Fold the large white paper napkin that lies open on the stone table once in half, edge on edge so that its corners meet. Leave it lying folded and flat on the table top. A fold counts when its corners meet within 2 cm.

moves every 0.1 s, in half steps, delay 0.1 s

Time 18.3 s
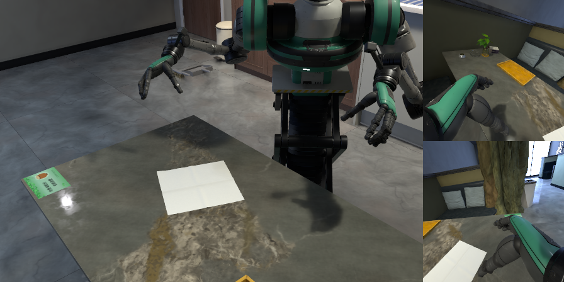C530 R453636573520568429408489463096t515488623i521606624m504606625r487607622l472604602e518639677 L589634494428567479473501596096t515512623i521394624m504394625r487393622l472396602e666657573

hold
Rm500498500
Ri498500500m500481499r500489501l500498501
Ri496500500m500456485r500458494l502476507
Ri495500500m502446462r502437467l506446496
Rm502461457r503451448l507440468
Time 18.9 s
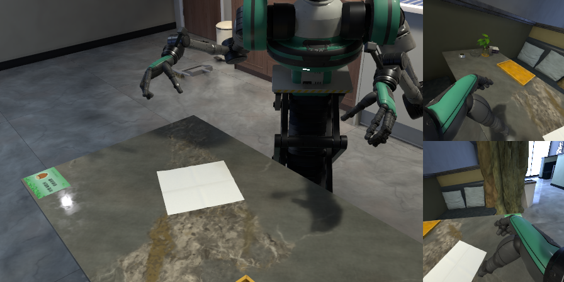C530 R453636573520568429408489463085t515488623i518605624m504570616r487575619l473587608e518639677 L589634494428567479473501596096t515512623i521394624m504394625r487393622l472396602e666657573

Ri498500500m502484470r502479458l505464455
Rl501490466
Rm500499494
Rm500500496r500500498l500502495
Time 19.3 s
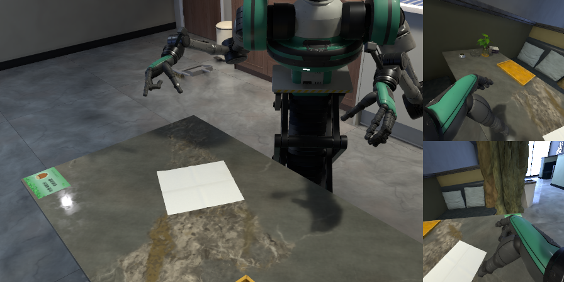C530 R453636573520568429408489463072t515488623i515605624m506544578r490539571l479538566e518639677 L589634494428567479473501596096t515512623i521394624m504394625r487393622l472396602e666657573

Rr500500498l500501497 Lm500502500
Rr500500498l501500498 Li498500500m500519499r500511501l500502501
Rr500500498 Li496500500m500544485r500542494l502524507
Li495500500m502554462r502563467l506554496
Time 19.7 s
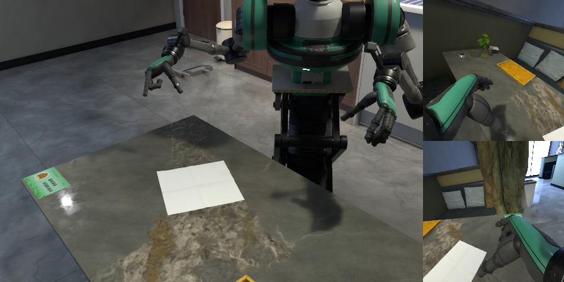C530 R453636573520568429408489463072t515488623i515606624m506544575r490539568l479539560e518639677 L589634494428567479473501596096t515512623i520394624m504408625r487402622l472398604e666657573

Lm502539457r503549448l507560468
Rr500501499 Li498500500m502516470r502521458l504536455
Ll501510466
Lm500501494l500500487
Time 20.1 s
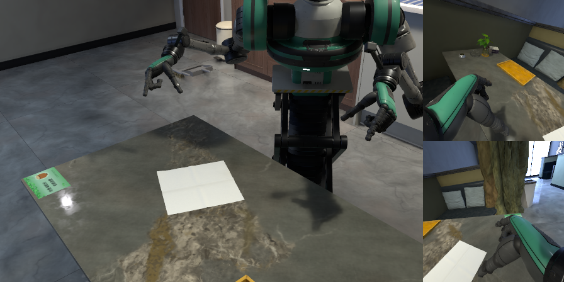C530 R453636573520568429408489463072t515488623i515606624m506544575r490540567l479539560e518639677 L589634494428567479473501596071t515512623i516395624m506456579r490460572l478462569e666657573

Li500501500m500500496r500499495l501499494
R500502494502498501500t500504501i500497501m500500499r500500499l500500499 L492502506498504499500t500496501i500504501m500500497
R501504484503494503500t500508502i500492502m500500497r500500497l500500498 L478504516496510499500t500490503i500510503m500500497r500500497l501500497
R503508472504490508500t500502501i500497501m500499500r500500499l500501500 L457510528493518496500t500498501i500501501m500500499l500500499
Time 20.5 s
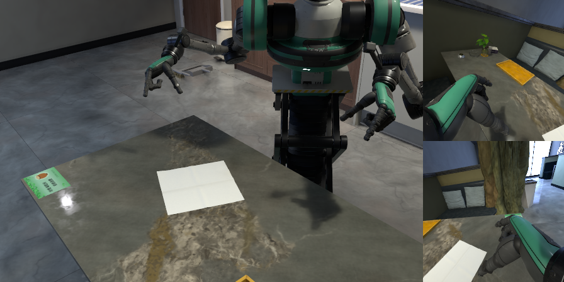C530 R454637572521568430408489461068t515490624i515604624m506544574r490540566l479539559e517639677 L587634495428567480474502597067t515510624i515398625m506456574r490460566l479461560e666657573

R505512461505484510500t499500500i500499500m500500501r500500501l500500501 L438514538490528492500t499500500i499500500
R505516453507482511500t499500500 L430516546486534491500t500501500m500500501
R503518453507480511500t500501500i500499500 L427516547485536493500i500498499
R505516453507480511500t501502501i500497501 L430518546485536493500t500498500i501500500
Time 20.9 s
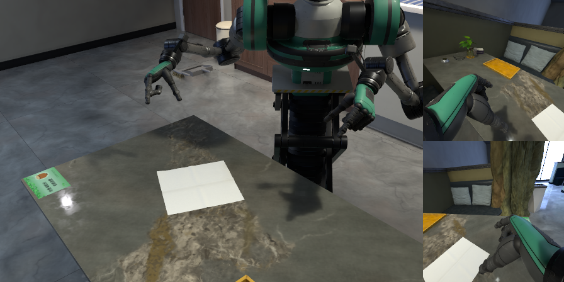C530 R455640564524573435414484451065t514492624i515600625m506544574r490540566l479539560e509639674 L574637503429570489495510599064t515508624i515401626m506456574r490460566l479461559e664657573

R505516455507482511500t501507502i500492502m500500499r500501499l500500499 L432518544485536493500t500492502i500507502m500500499r500499499l500500499
R507516456509482511500t500503500i499497500m500499500r500501500l501500500 L435518541486536491500t500499500i500498500m500500501r500499500l500500501
R506518458509482511500t500502499i500498499m500500501 L436518539486536491500t500498499i500498498m500500501l500500501
R505518460507480511500i500500499m500500501 L438518538487536494500t500500499r500500501
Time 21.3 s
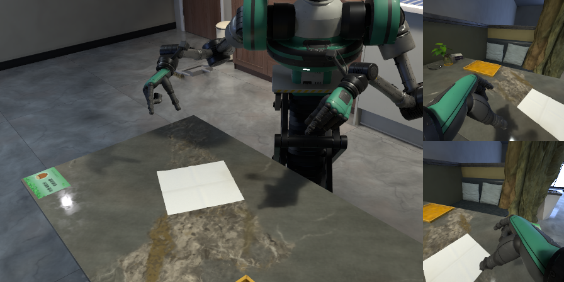C530 R456644554526578444424481438056t515497625i515595626m506543574r490541566l479539559e499638670 L560642513432574500522520596057t515503625i515405627m506457574r490459566l478461559e662657572

R505516461507480511500t500502499i500498499 L441518537485536493500t500498499i500499498
R505516461507482511500t500505500i500496500 L445518536486536491500t500496500i500503499
R504518463507482511500t500508501i500493501m500500499r500500499l500500499 L445518536486536491500t500496500i500505499
R503518465507482511500t500517501i500484501m500500497r500500497l500500498e459482478 L448518535485536493500t500495500i500502499
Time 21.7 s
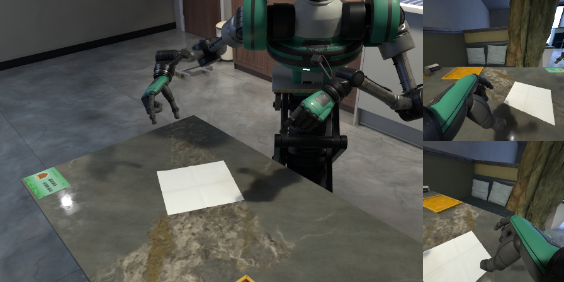C530 R457648546528583452435479427052t515501624i515592625m506544575r490541566l479539560e489636665 L548646521438578509547527584053t515500625i515408626m506456575r490460566l478461560e659656567

R505518466507482511500t500501500i500499500m500500499r500499500l499500500 L449518531485536493500t500496500i500502500
R505518466507482511500t500508499i500493499m500500499r500500499l500500499 L452520530488536492500t500496500i500504500
R505518468507482511500t500495499i500503499m500500502r500500501l500500501 L454520531488536492500t500496500i500505500m500500499r500500499l501500499e477480467
R504518470507482511500t500498500r500500501 L456520529485534493500t500486500i500514500m500500497r500500497l501499498e476480466
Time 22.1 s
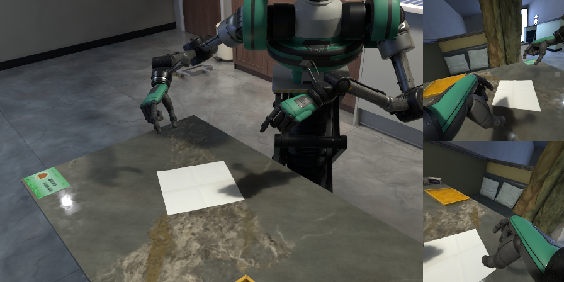C530 R458652539527588460447478418037t515510625i515582626m506544573r490540565l479539558e481633660 L537651528447583517569531566046t515495625i515412626m506456575r490460566l478461560e654653561

R503518472507482511500t500499500i500501500m500500501 L457518528485534493500t500496500i500502500m500500499r500501500l501500500e472480469
R505518472507480511500t500504500i500496500 L459520528486536491500t500501500i500501500m500500501r500500501l500500501e465482471
R505518472507480511500t500512499i501488499m500500498r500500499l500500499 L459518526486536491500t500502500i500500499
R505520472507482511500t500503500i500497500m501500500r499500500l501500500 L462522525486536491500i500501500
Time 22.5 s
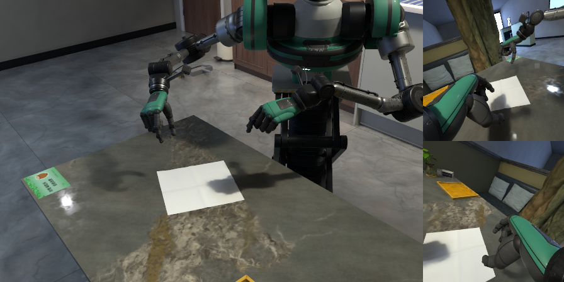C530 R459656533525592468461479410037t515510624i515581625m506544574r490540566l478539559e474629654 L528655534457588520585532542038t515490625i515418626m506456574r490460566l479461560e648649554

R505520474507482511500t500504500i500496500m500500501r499500500 L464520524487536494500t500490499i500509499m500500499r500500499l500500499
R504520476507482511500t500508499i500492499m500500498r500501498l500501498 L467520523487536494500t500498500i500503500m501500500r500501500l501500500
R503520478507482511500t499500500i500499500m499500500r501500500l500500501 L467520523485536493500t500498500i500502500m501500500r500500501
R503520478507482511500t500505500i500496500m500500499l501500500 L470522521486536491500t500493499i500507499m500500499r500500499l500500499
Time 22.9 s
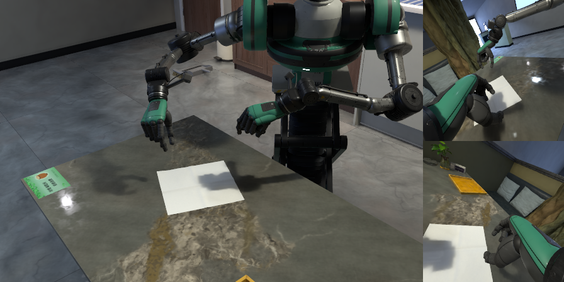C530 R459660529522594476474482405026t515517624i515574625m506544574r490540565l479539559e468624647 L522659538466592521594530519029t515484624i515424625m506456574r490460566l479461559e639645549

R505520479507480511500t500498501i500504501m500500502l500500501 L472522520486534491500t500498500i500501500m499500500r500499500l499500500
R505520479507480511500t500499500 L473522518486534491500t500497500i500503500l499500500
R505522480507482511500t500498500m500500501 L475522519485536493500t500502501i500496501m500500501r500500501l500500501
R504522482507482511500 L475522517485536493500t500501500
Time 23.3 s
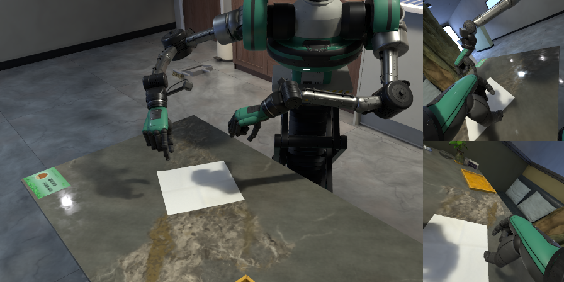C530 R460665524517597485491486401027t515518624i516575626m506543574r491540566l478539559e463619640 L515665543479596518597523488025t515482624i515426625m506457574r490460566l478461559e629641547

R506522483507480511500e481460464 L477524518486536491500l501500500e454466486
R503522484506480513500e481456462 L480524516486536491500e456452479
R505524485507480511500 L483524513486534491500e458446481
R505524485507482511500 L485526512485534493500e455448489
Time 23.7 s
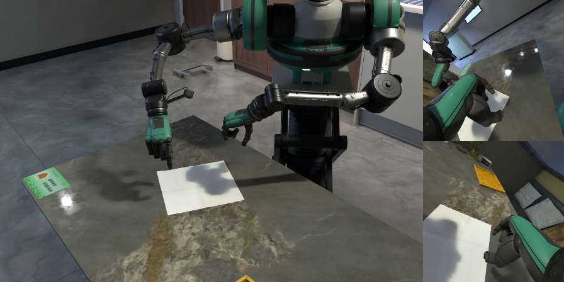C530 R461671520510599492506491401027t515517624i516576626m506543574r491540566l478539559e459611632 L511670546490599512591514461028t515483624i515424626m506456574r490460566l479461560e619634544

R504522489507482511500 L488524511485534493500e453452495
R503522492507482511500 L490524509487532494500e455464502
R503520492506484508500 L491520508489528494500
R500514494504488506500 L494514504491520495500
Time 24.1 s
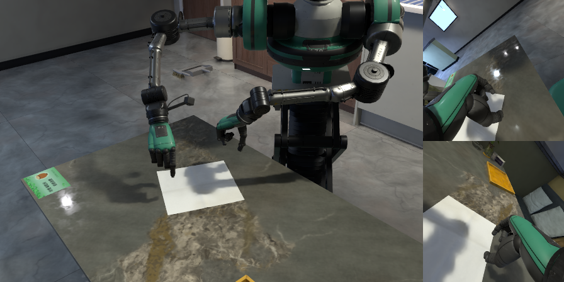C530 R461676518503600498519497402027t515517624i516576626m506543574r491540566l478539559e456598621 L508676548497600504579505439028t515483624i515424626m506456574r490460566l479461560e610624543

R501510496502492505500 L497510503495514496500
L499506502497508497500
R502502501
R500500500
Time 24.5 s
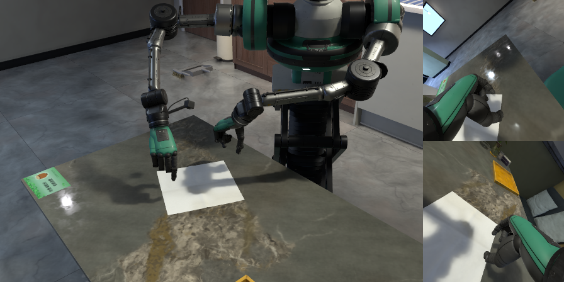C530 R461677517500600499524499403027t515517624i516576626m506543574r491540566l478539559e456591615 L507678549500600501573500432028t515483624i515424626m506456574r490460566l479461560e604623545

hold
hold
R500504500
R496512499
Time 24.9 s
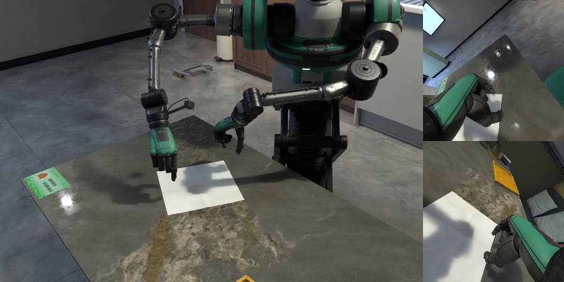C530 R461678517500600499524499403027t515517624i516576626m506543574r491540566l478539559e456591615 L508678549500600501573500432028t515483624i515424626m506456574r490460566l479461560e604623545

R497524497
R497536497
R499540497
R498536499
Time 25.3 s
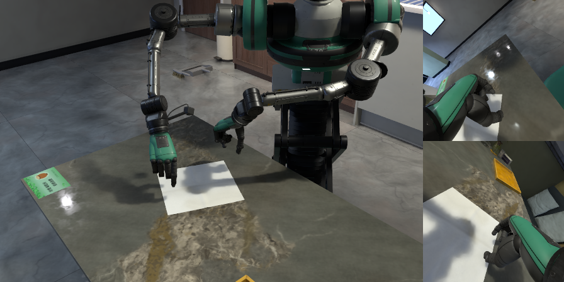C530 R461684517500600500524499403027t515517624i516576626m506543574r491540566l478539559e456590611 L508678549500600501574500432028t515483624i515424626m506456574r490460566l479461560e604623545

R499530502
R499524502
R500516500
R500510500
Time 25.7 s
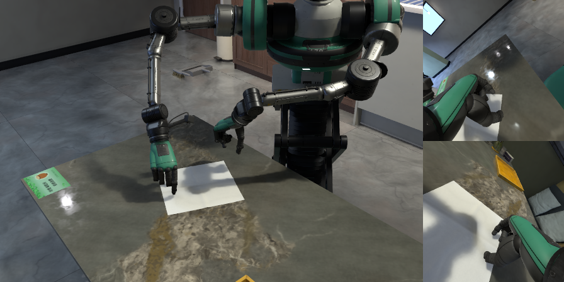C530 R461690517500600499524499403027t515517624i516576626m506543574r491540566l478539559e457592607 L508678549500600501574500432028t515483624i515424626m506456574r490460566l479461560e604623545

R500506500
hold
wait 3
R500502500
hold
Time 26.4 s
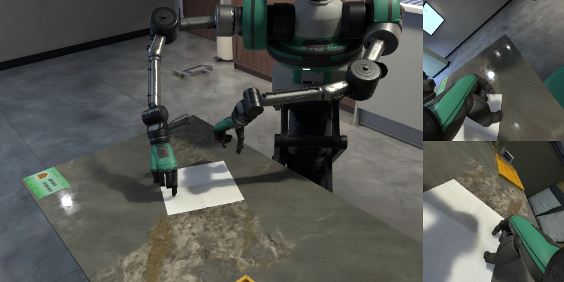C530 R461691516500600499524499403027t515517624i516576626m506543574r491540566l478539559e457592606 L508678549500600501574500432028t515483624i515424626m506456574r490460566l479461560e604623545

R499504502i499501500
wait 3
R502504501500498500500
R508504503500494500500
R518504504502486501500t500501500
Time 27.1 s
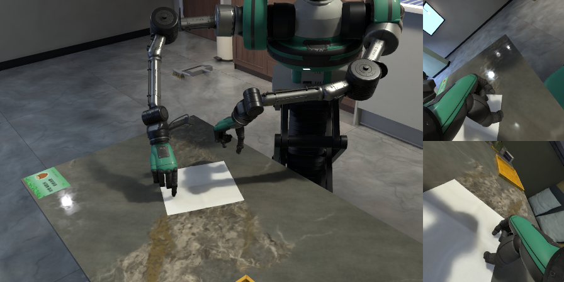C530 R461691516500600499525499403028t515517624i515576626m506543574r491540566l478539559e457593606 L508678549500600501574500432028t515483624i515424626m506456574r490460566l479461560e604623545

R530504506502476501500
R540504507500468500500
R545504511500462500500i501501500
R547504510503460499500
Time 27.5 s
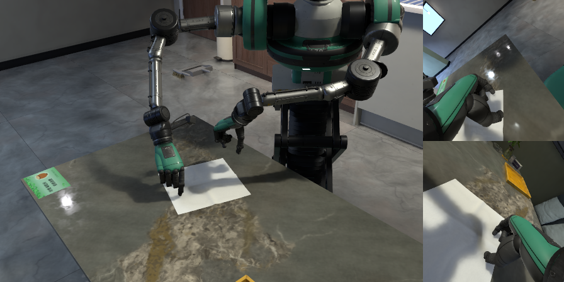C530 R465691517500600499536500407027t515517624i514576625m506543574r491540566l478539559e457594606 L508678549500600501574500432028t515483624i515424626m506456574r490460566l479461560e604623545

R545504509503460499500t501500500
R544504508501462498500
R539504509500468500500
R532504507502474501500
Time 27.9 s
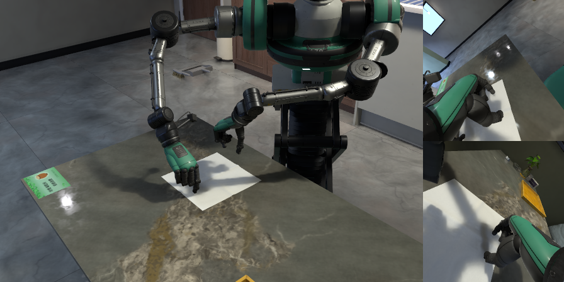C530 R474691518500600499560500420027t515517624i515576625m506543574r491540566l478539559e457595604 L508678549500600501574500432028t515483624i515424626m506456574r490460566l479461560e604623545

R521504505502482501500
R513504505503488499500i500501500
R509504503
hold
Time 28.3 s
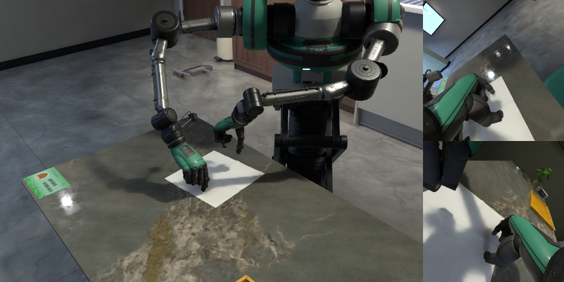C530 R480691519500600500573500431028t515517624i515576625m506543574r491540566l478539559e458594601 L508678549500600501574500432028t515483624i515424626m506456574r490460566l479461560e604623545

R503502503500498500500
hold
hold
L497508501
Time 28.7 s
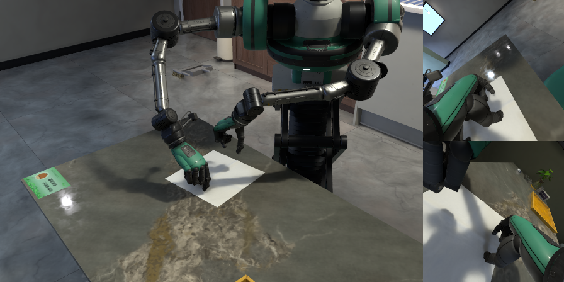C530 R480691519500600500574500432028t515517624i515576625m506543574r491540566l478539559e458594601 L508678549500600501574500432028t515483624i515424626m506456574r490460566l479461560e604623545

L497518503
L496530505
L499538504
L499540502
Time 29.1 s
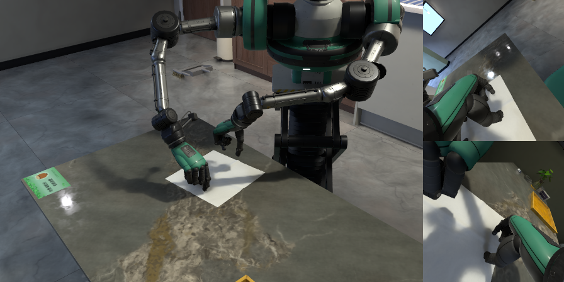C530 R480691519500600500574500432028t515517624i515576625m506543574r491540566l478539559e458594601 L507680549500600501574500432028t515483624i515424626m506456574r490460566l479461560e603624546

L499536502
L499530502
L500522500
Ri500501501 L500514500
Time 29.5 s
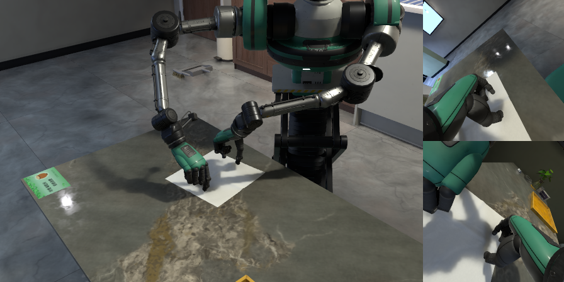C530 R480691519500600500574500432028t515517624i515576625m506543574r491540566l478539559e458594601 L507689550500600501573500432028t515483624i515424626m506456574r490460566l479461560e602628549

L500508500
L500504500
hold
R500504500
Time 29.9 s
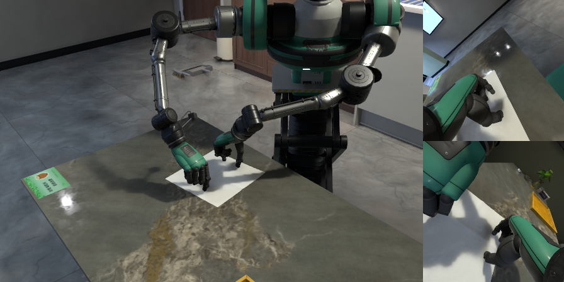C530 R480691519500600500574499432027t515517624i515576626m506543574r491540566l478539559e458594601 L507691549500600501574500432028t515483624i515424626m506456574r490460566l479461560e602629550

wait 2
Ri500502500
L498502499
hold
L500504500
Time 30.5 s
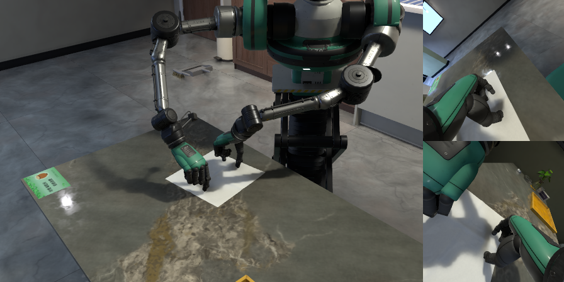C530 R480691519501600500574499432027t515517624i515576626m506543574r491540566l478539559e458594601 L507691550500600501574500432027t515483624i516424626m506456574r490460566l479461560e602629550

Ri500502499 Li499500500
L501502498
hold
Ri500500501
Rt500503500i500497501
Rt500507500i500494500m500500497r499501498l501500498
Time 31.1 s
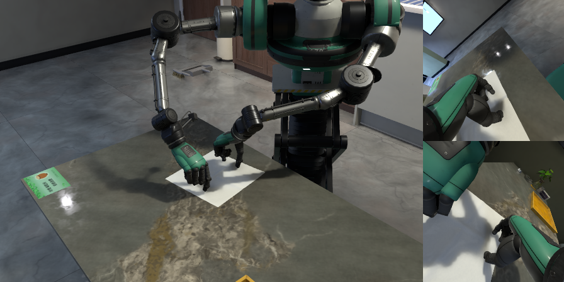C530 R480691519500600500574500432028t515517624i515578625m506543574r491540566l478539559e458594601 L507691550500600501573501432027t515483624i515424626m506456574r490460566l479461560e601629550

Rt500507499i500494499r500500497 Li500499499
Rt500497500i500500499m500500501r500500501l500500501
Rt500494500i500503500r500500502
Rt500493501i500504501
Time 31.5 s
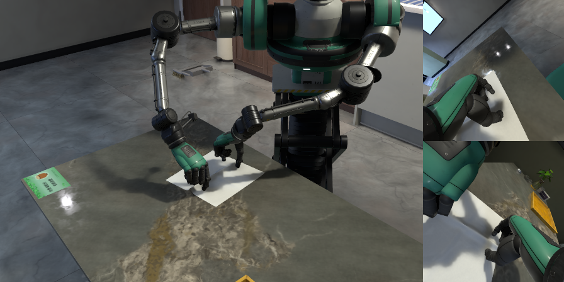C530 R480691519500600500574500432020t515523624i515573625m506543572r490540564l479539558e458594601 L507691549500600501574501432027t515483624i515423625m506456574r490460566l479461560e601629550

Rt500494501 Lt500497500i500502501r500500499
L500502500t500493499i501506500m500500497r500500497l500500498
Rt500505500i500497500 L500502500501500503500
Rt500505500 Lt500494499i500506499m500500497r500500497l501500497
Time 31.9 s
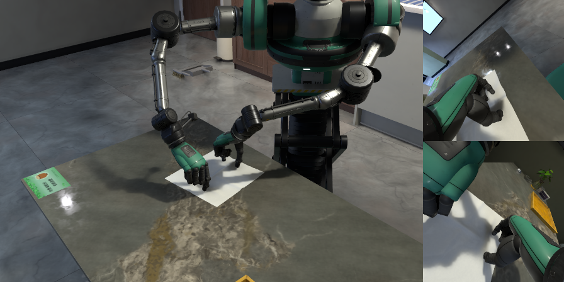C530 R480691519500600500574500432028t515516625i515575625m506543574r490540566l478539560e458594601 L507691550500600500574500432024t515480624i515424625m506456574r490460565l479461559e601629550

Rt500509499i500493499m500500497r500500498l501500498 L501502498500500500500t500496500i500504500m500500497r500500497
R499502502t501508499i501493499r500500497 L500502500i500503500m500500497r500500497l501500498
R499502502t501507499i501494499m500500497r500500497l501500497 Lt500497500i500503500m500500497r500500497l500500498
Rt500505499i500496499m500500497r500500497 L500504500t500496500i500504500m500500497r500499498l500499498
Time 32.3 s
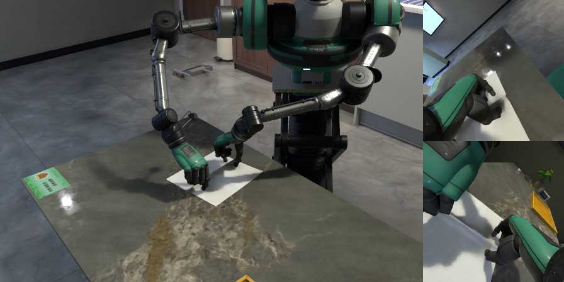C530 R480691519500600500574500432020t515522624i515571625m506543572r490540565l479539559e458594601 L507692549499600501574501432016t515474623i515430625m506456570r490460562l479461556e602629550

Ri500497500m500500497r500500497l500500498 Lr500499498
Rt500502500m500500497r500500497l500500498 Lm500499498l500499499
Rm500500497r500501498l500501498 Lm500499500r499499499
Rm500501498 Lt500501500i500501500m500500501r499499501l500500501
